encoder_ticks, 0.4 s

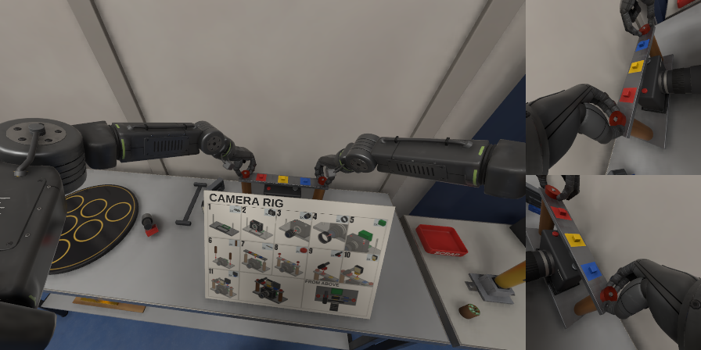R joints 99 34 -121 85 77 -32 38, 626 -129 949, 0 0 -100, 90 44 0, 19, tips 11 23 104, 20 56 105, 4 55 105, -9 35 48, -18 35 43. L joints 95 34 -116 79 99 -31 -1, 628 123 950, 1 0 -100, -73 68 -1, 20, tips 12 -24 104, 19 -57 105, 5 -57 104, -8 -35 48, -18 -34 43. Torso joints 755. Base. Camera 136 9 1429, 71 8 -70, 11 -99 0
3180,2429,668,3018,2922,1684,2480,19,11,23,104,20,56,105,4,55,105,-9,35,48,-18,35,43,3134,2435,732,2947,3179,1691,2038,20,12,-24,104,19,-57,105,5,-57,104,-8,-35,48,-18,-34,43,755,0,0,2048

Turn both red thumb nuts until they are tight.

3154,2443,704,2979,3095,1700,2189,24,11,21,104,20,58,105,4,57,106,-9,34,48,-18,35,44,3186,2414,655,2992,3027,1715,2338,25,12,-21,104,19,-60,105,4,-59,104,-8,-34,48,-18,-33,44,755,0,0,2048
